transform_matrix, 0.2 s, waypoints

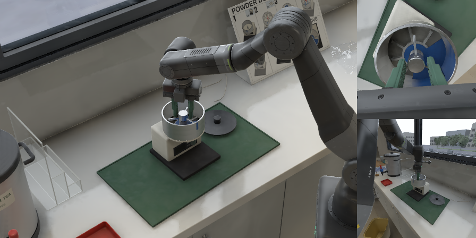R 604 -179 188, 0 0 -100, -100 3 0, 37. Camera 276 1210 1367, 18 -74 -64, -98 -21 -4
matrix: -0.033 -0.999 0.001 0.604 -0.999 0.033 0.000 -0.179 0.000 -0.001 -1.000 0.188; gripper: 0.037

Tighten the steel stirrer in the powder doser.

matrix: -0.034 -0.999 0.000 0.605 -0.999 0.034 0.001 -0.179 -0.001 0.000 -1.000 0.187; gripper: 0.000
